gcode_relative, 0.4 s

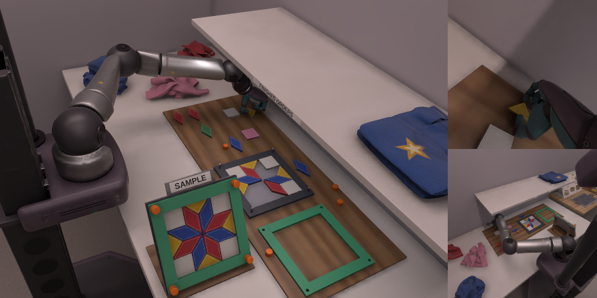R 698 221 9, 0 0 -100, 100 0 0, 17, tips 17 24 107, 17 68 108, 7 44 74, -10 40 66, -22 39 60. Base. Camera -6 -810 851, 38 67 -64, 89 -45 7

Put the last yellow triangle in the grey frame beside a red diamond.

G91 G1 X-0.4 Y0.6 Z5.1 A0.0 B0.0 C0.0 S2.3
M100 (thumb) 0.0 2.7 -1.2
M100 (index) -0.4 -0.9 -1.3
M100 (middle) 0.0 0.0 -3.1
M100 (ring) 0.0 0.0 -3.0
M100 (little) 0.9 0.2 -3.5
